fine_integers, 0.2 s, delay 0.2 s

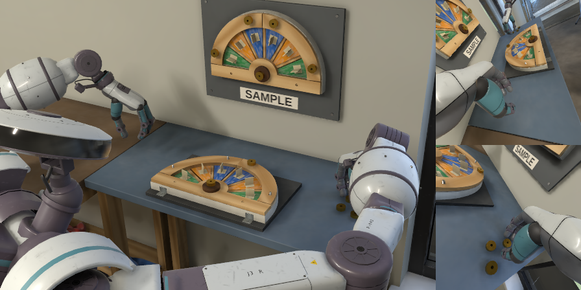R 938 -63 863, 1 2 -100, 39 92 2, 32, tips 21 32 153, 34 84 154, 9 85 154. L 601 525 949, 1 1 -100, -74 68 0, 32, tips 22 -32 154, 34 -84 155, 9 -84 155. Camera -110 -924 1755, 51 72 -48, 80 -60 -5
93834,-6315,86337,6279,30703,342,3221,2138,3166,15339,3356,8384,15444,893,8470,15400,60106,52468,94867,-12572,28694,43,3205,2167,-3200,15362,3361,-8442,15454,913,-8447,15478

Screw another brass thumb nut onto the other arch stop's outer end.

93827,-6346,86008,6283,30694,348,2469,2129,3704,15327,3356,7984,15443,893,8070,15400,60083,52487,94873,-12572,28693,40,3221,2178,-3167,15369,3359,-8379,15523,911,-8444,15482
